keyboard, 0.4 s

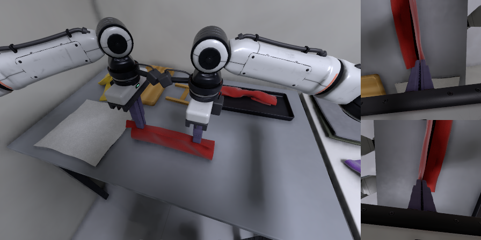R 51 367 258, 0 100 0, 29 0 96, 2. L -130 367 315, 0 100 -1, -30 -1 -95, 2. Base. Head 0 48. Camera 468, 0 74 67, 100 0 0

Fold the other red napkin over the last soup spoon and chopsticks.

R> d11 f7 w37 L> d12 f7 w36
